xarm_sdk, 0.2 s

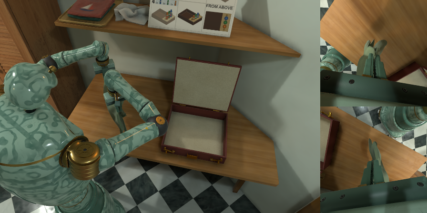R 389 -46 310, 0 1 -100, -89 45 0, 4. L 514 165 310, 0 0 -100, 85 -52 0, 4. Base. Camera -105 -654 1184, 54 38 -75, 59 -81 1
right.set_servo_cartesian([388.7, -45.5, 309.5, -180.0, 0.5, -116.7])
right.set_gripper_position(30)
left.set_servo_cartesian([514.1, 165.2, 310.2, -179.8, -0.1, 58.5])
left.set_gripper_position(31)
base.move(0.0, 0.0, 0.0)

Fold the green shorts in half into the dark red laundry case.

right.set_servo_cartesian([403.6, -62.1, 321.0, -179.5, 0.4, -110.7])
right.set_gripper_position(0)
left.set_servo_cartesian([507.2, 161.0, 321.7, -179.8, -0.1, 64.5])
left.set_gripper_position(0)
base.move(0.2, 0.1, 0.0)
